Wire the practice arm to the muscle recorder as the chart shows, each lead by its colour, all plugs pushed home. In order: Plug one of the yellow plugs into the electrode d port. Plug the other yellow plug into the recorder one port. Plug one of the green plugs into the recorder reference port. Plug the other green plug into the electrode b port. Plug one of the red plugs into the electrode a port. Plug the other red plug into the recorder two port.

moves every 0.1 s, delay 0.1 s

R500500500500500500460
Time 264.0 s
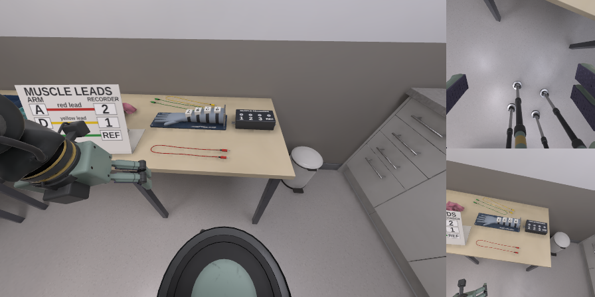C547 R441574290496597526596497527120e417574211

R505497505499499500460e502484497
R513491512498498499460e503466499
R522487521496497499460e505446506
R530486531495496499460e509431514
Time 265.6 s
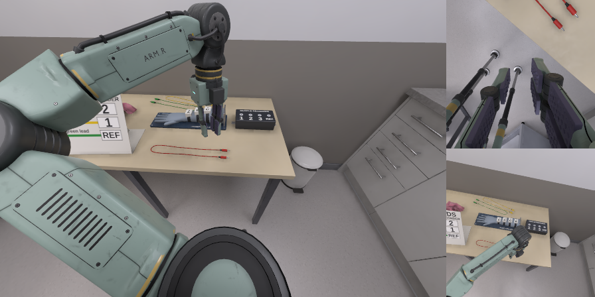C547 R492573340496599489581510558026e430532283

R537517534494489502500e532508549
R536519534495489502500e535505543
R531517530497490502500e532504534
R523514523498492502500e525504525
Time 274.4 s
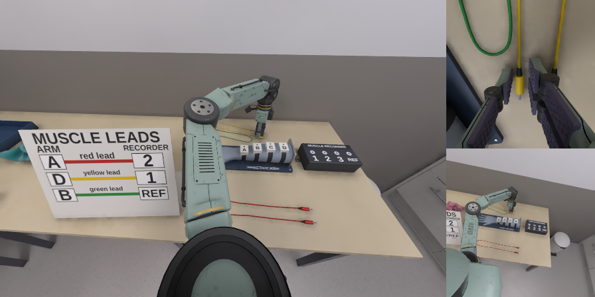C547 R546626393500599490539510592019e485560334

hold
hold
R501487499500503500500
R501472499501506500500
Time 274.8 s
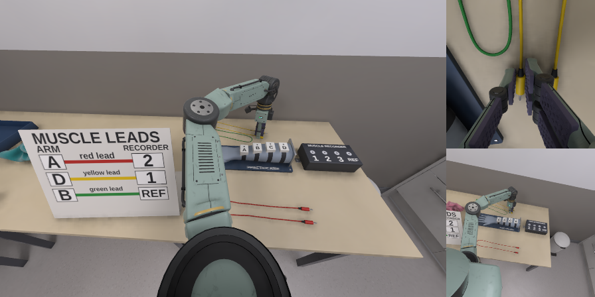C547 R546626393500599489539510592011e484560334

R503457498504510500500e500477495
R505450496505514499500e499472493
R508447492506517500500e499470491
R510451489507517500500e498473491
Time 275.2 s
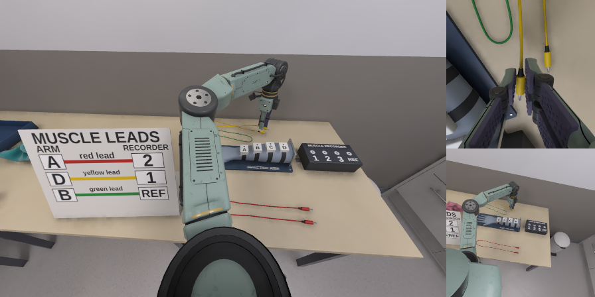C547 R548607392500600495554504584011e484552332

R511458486508517501500e496475490
R511465485509517501500e494483493
R512471483510516502500e492491495
R511475482510515503500e493496497
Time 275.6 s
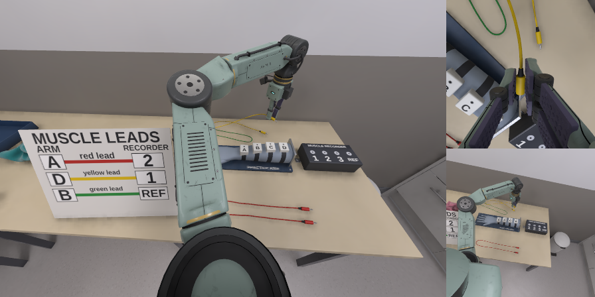C547 R553590386498600508573495568011e482542328

R511478481512515504500e492498497
R510483481513514504500e491495495
R509487480513513504500e491499497
R509489479513513505500e493500498
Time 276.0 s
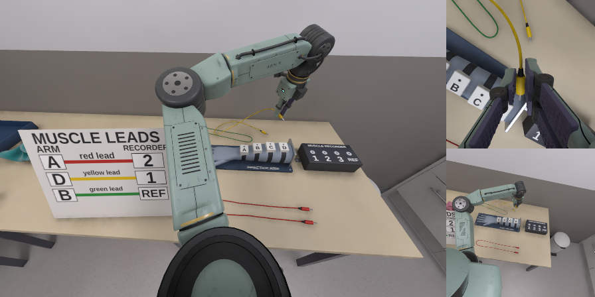C547 R557582377497596527587489549011e478540326

R508493480514512506500e494500498
R506496481515510506500e496503500
R506499481515510506500e497501500
R505502482515509507500
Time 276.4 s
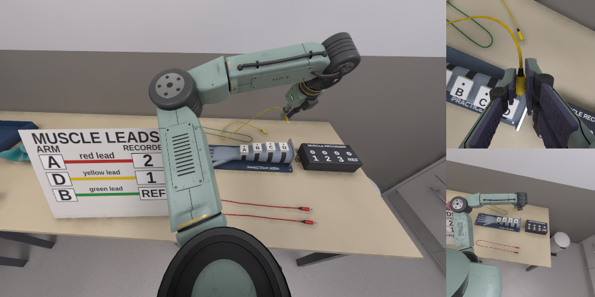C547 R560579369496587548594488531011e475540326

R504505483515508507500
R503510483516508507500e502500500
R502515486515507508500e505509505
R502519489515506508500e508506505
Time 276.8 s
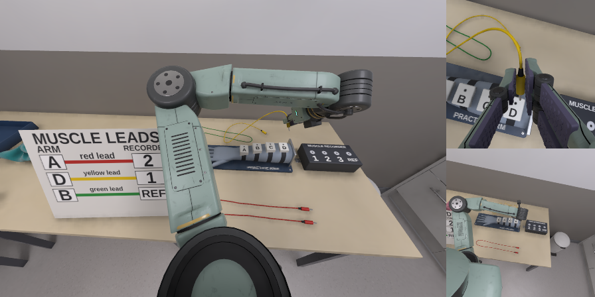C547 R562582361494573568598492516011e475539325

R502521492514505507500
R501521496511504505500
R500519499507502503500
R500514500505502502500
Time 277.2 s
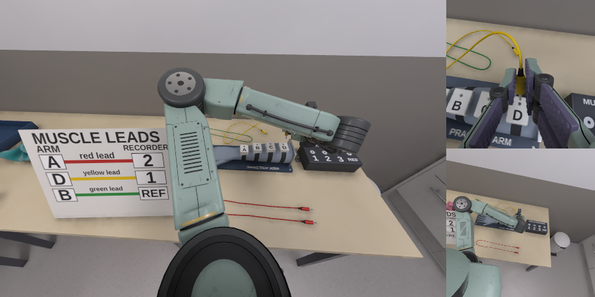C547 R562591359493558581600499509011e479540327

R500507500
hold
hold
hold
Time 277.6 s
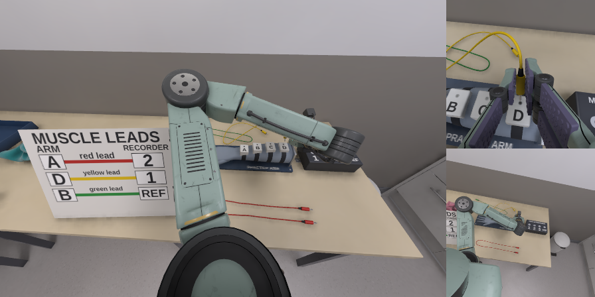C547 R563593359494556583600500507011e480541327

hold
hold
hold
R500501500
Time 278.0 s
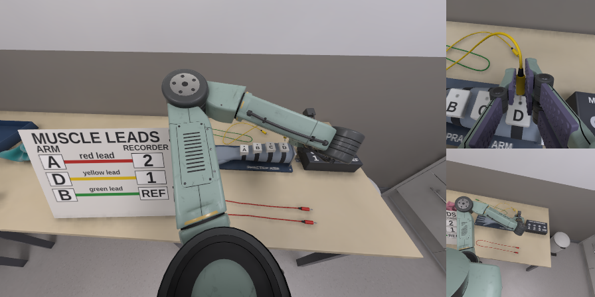C547 R563593359494556583600500507011e480541327

R500504500
R500506501
R500506501
R500506500
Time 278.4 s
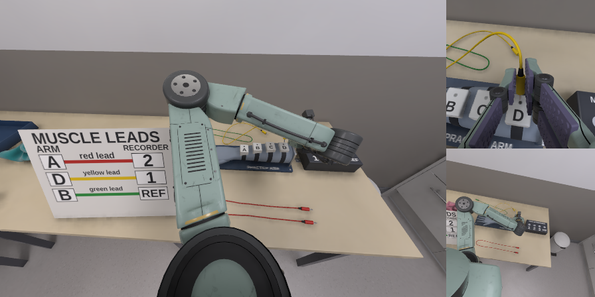C547 R562595359494556583600500508011e480542328

R500506500
R500505500
R500505500
R500505500
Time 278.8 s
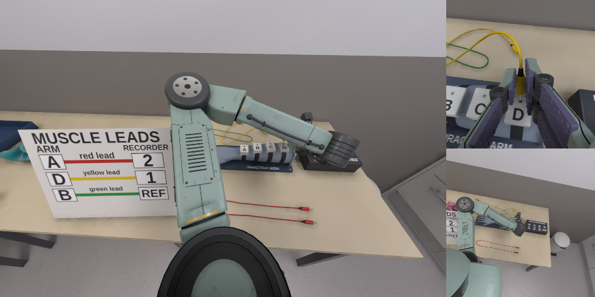C547 R562597359494556583600500507011e480543328

R500505500
R500500500
hold
hold
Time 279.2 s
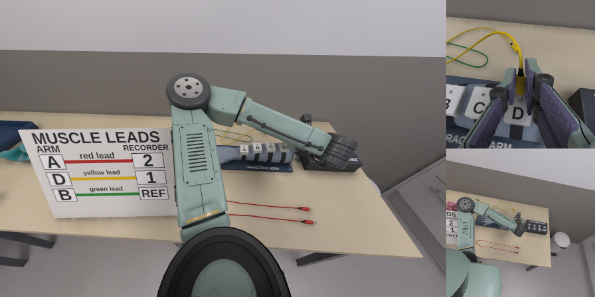C547 R563598359494556583600500507011e481544329

hold
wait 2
R500502500
R500504499
R500503497
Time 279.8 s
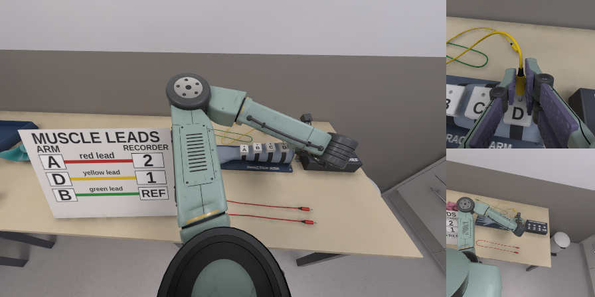C547 R563598359494556583600500508011e481544329

R500503494500500501500
R500503492
R500503490
R500504490
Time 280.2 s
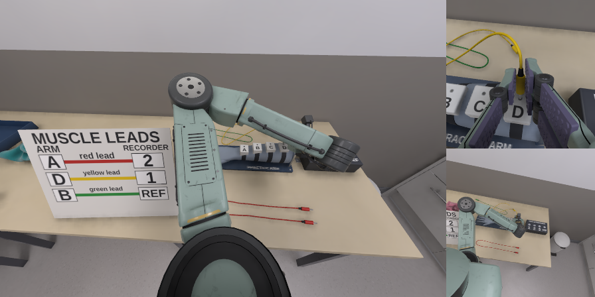C547 R563598358493554584600500508011e482543329

R501505491
R500505494
R500504497498500500500
hold
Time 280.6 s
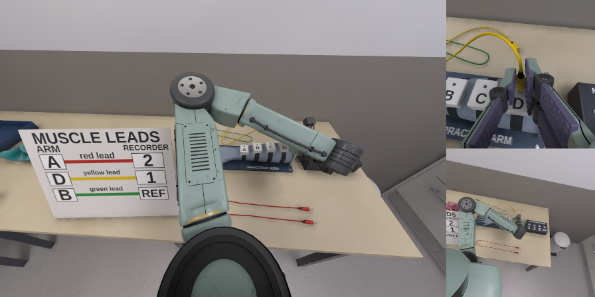C547 R563598355493554584600500508011e483543329

hold
R500502499
R500503499
R500505499501500500500
R500509498503500499500
R500513499
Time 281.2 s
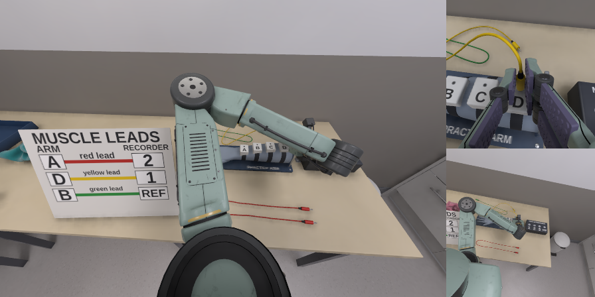C547 R563598355493553584600500508011e483544329

R500516500
hold
hold
R500508501
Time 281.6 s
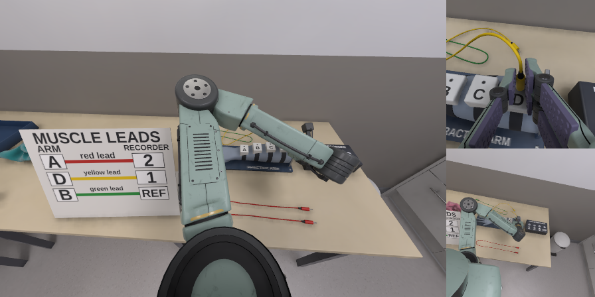C547 R563600355494550586600498508011e485545330

R500505501
R500504501
hold
hold
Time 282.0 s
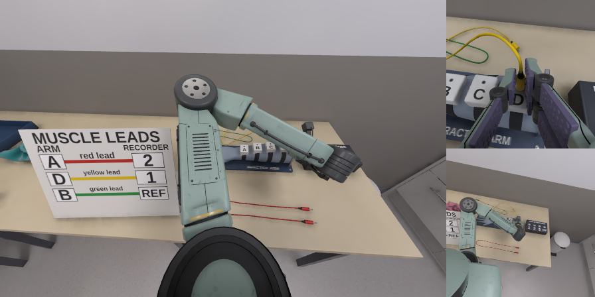C547 R563600355494551586600499508011e484545330

R500501500500500500500
hold
hold
hold
R500500500500500500500
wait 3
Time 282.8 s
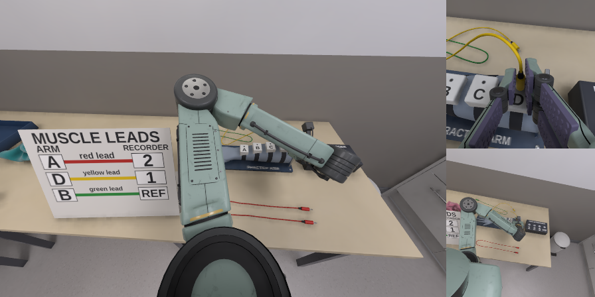C547 R563600355494551586600499508011e484544330

R500500500500500500516
hold
hold
hold
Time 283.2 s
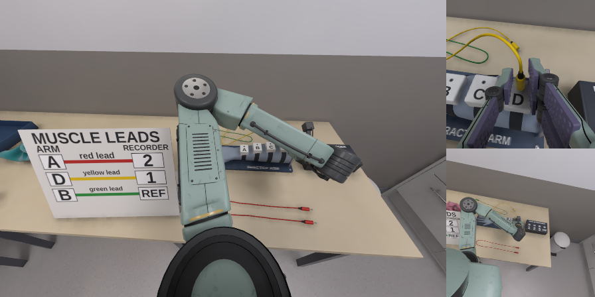C547 R563600355494551586600499508023e484544330

R500498498499500500500
R501492491497500499500
R502483486495499498500
R504470492490498496500
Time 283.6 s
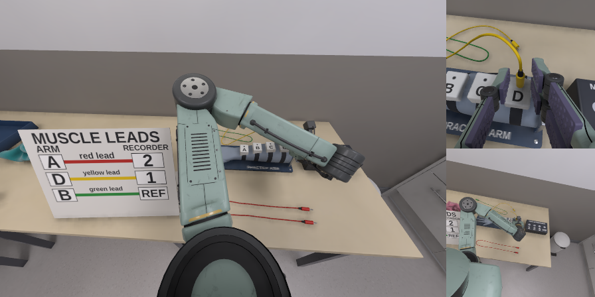C547 R563598352494553584600498508027e484544329

R506462504486496494500
R505466520484495492500
R503474533484495492500
R500483540484494492500
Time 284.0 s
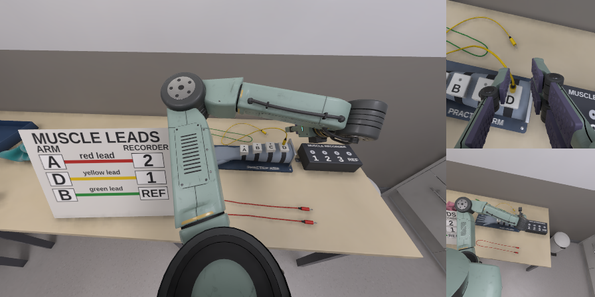C547 R565584356495570571598491515027e480543328

R498490540484494492500
R497495539485493492500e501510504
R496499539485492493500e505509504
R495504538485492493500e509511506
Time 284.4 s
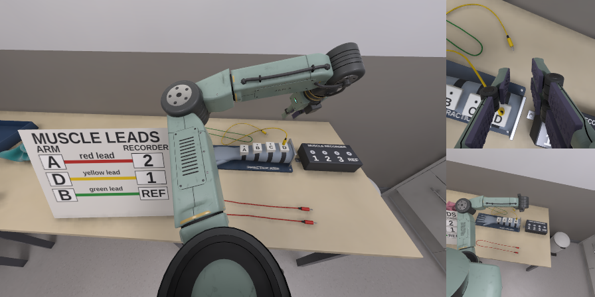C547 R564580373498586551595485528027e478548330

R494508534485492493500e511513507
R493512532485491494500e513513507
R492517531485491495500e515513506
R491521528485490496500
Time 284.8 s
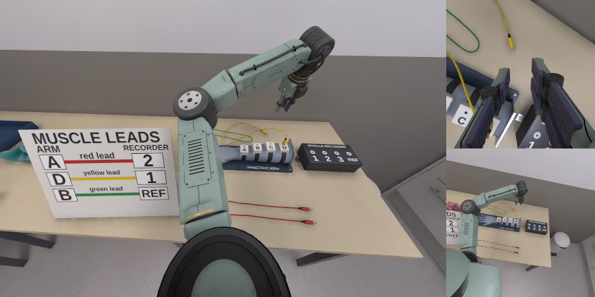C547 R562584388501596529589486544027e483553332

R490526525485490496500
R489532522485490496500
R488537520486490497500
R490536515488492498500
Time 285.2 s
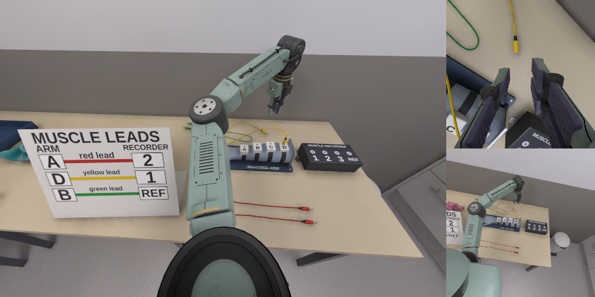C547 R557595399504600506581493559027e491560335

R492531509491494499500
R494523505495496500500
R496515503498497500500
R498507501
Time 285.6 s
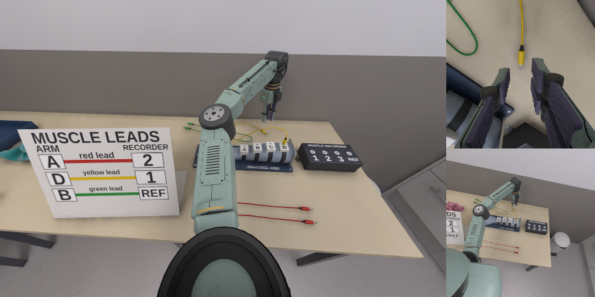C547 R554608402506600494575500566027e496567336

hold
R500500500
hold
R500503501500500500494
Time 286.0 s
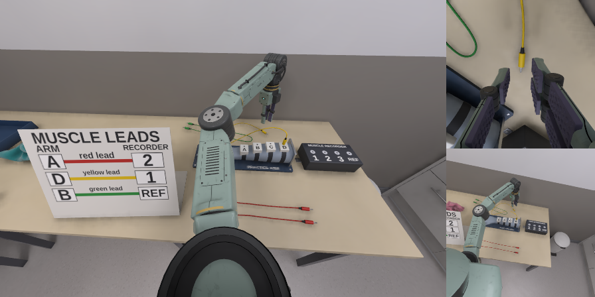C547 R554609403506600494575499566027e496568336

R499511503500503501500e503500501
R499521506500505501500
R499530505500504501500
R500534502
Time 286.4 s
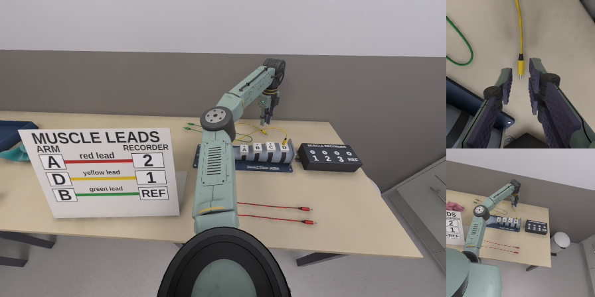C547 R553615404504600494578500563021e497569337

R501527500501501500500
R501520499
R500511499
R500506500
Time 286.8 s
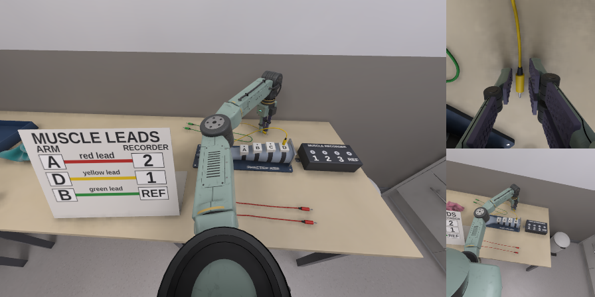C547 R554626404504600494578500562021e496575337

hold
hold
R500500500500500500479
hold
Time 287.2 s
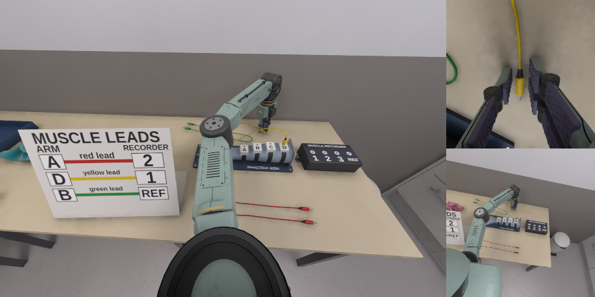C547 R554626404504600495578500562021e496576337

hold
hold
hold
hold
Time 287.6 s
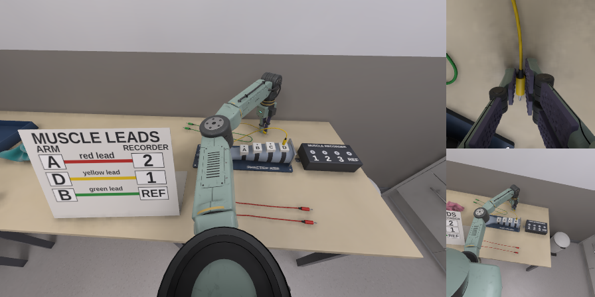C547 R553626404504600495578500562011e496576337

hold
hold
R500488500501502500500
R501473500503503499500
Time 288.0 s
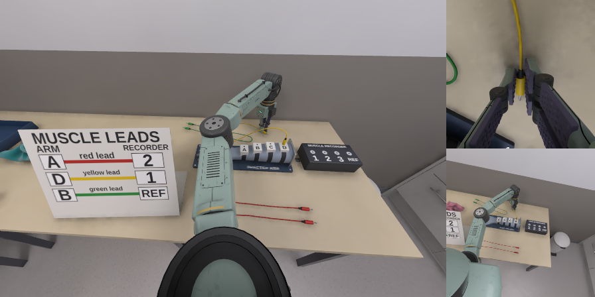C547 R553626404504600495579500562010e496576337

R502458498505505498500e491477499
R503451496506507498500
R505447494507508498500
R508446491509510498500
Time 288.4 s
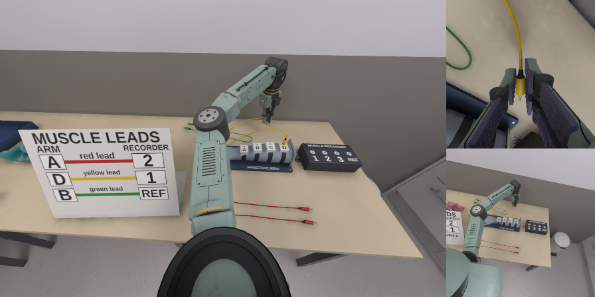C547 R555608403506600502583493555010e492568336

R511448486511511498500e488476496
R514451483512512498500e486476494
R518458479513513498500e486481494
R520466477513513499500e489486495
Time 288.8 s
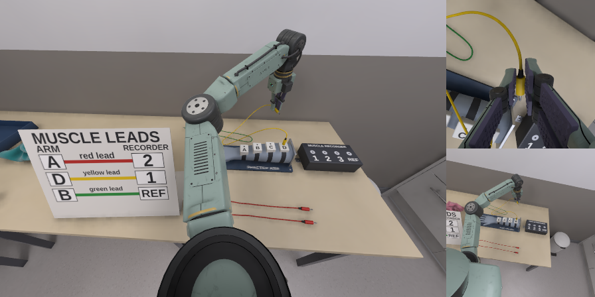C547 R560586397511598518591483538010e487558334

R521474475514513500500e489488495
R522480474514512500500
R524487472514512500500
R525493472514512501500
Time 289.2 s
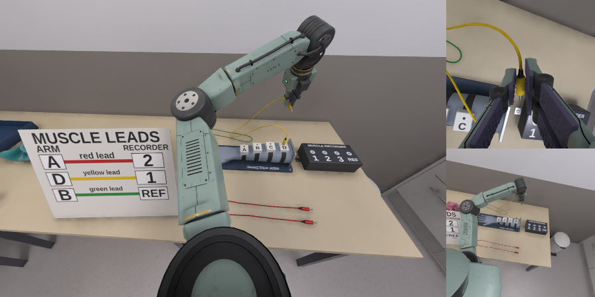C547 R569576386516592536596477516010e482553332

R526498471515512502500
R525503471515511502500
R525509471515510502500e502496499
R525514472515510503500
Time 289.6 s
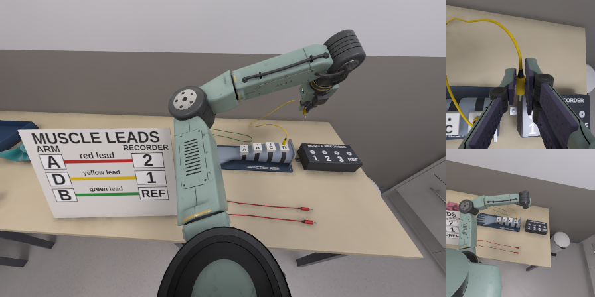C547 R580575373521582553598479494010e481552332

R525519473515510504500
R524524474515510504500
R522530476515509504500
R520535479515508505500
